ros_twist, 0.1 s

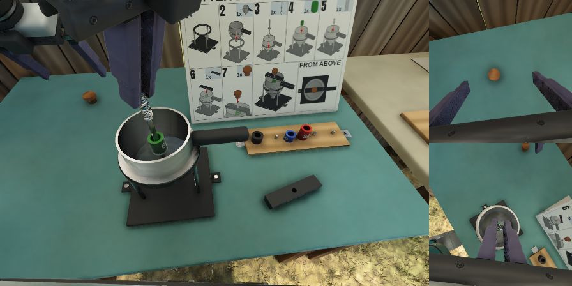R 339 100 247, 21 33 -92, 86 -51 1, 12. L 570 361 122, 42 4 -91, 9 -100 0, 128. Base. Camera 145 2 396, 61 2 -79, 3 -100 0

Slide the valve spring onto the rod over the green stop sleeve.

right_twist: {linear: {x: -0.001, y: 0.001, z: -0.107}, angular: {x: 0.00, y: 0.00, z: 0.00}}
right_gripper: {position: 0.000}
left_twist: {linear: {x: 0.000, y: 0.000, z: 0.000}, angular: {x: 0.00, y: 0.00, z: 0.00}}
left_gripper: {position: 0.128}
cmd_vel: {linear: {x: 0.000, y: 0.000}, angular: {z: 0.00}}
